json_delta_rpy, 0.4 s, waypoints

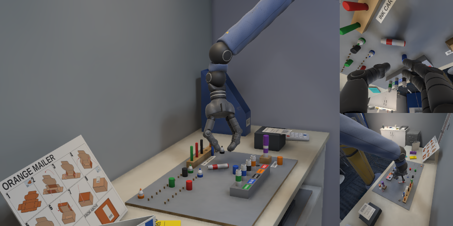R 681 -409 109, -15 42 -90, -93 -38 -2, 30, tips 0 -27 177, 15 25 178, -15 25 178. Base. Camera 586 1161 603, 18 -96 -23, -98 -18 -3

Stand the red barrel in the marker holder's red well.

{"arm": {"position": {"x": 20.4, "y": -4.9, "z": 0.2}, "rotation": {"roll": -13.2, "pitch": -11.8, "yaw": 43.0}, "thumb": {"thumb_x": 0.0, "thumb_y": 0.8, "thumb_z": -0.1}, "index": {"index_x": 0.0, "index_y": -0.8, "index_z": 0.0}, "middle": {"middle_x": 0.0, "middle_y": -0.1, "middle_z": -0.1}}}
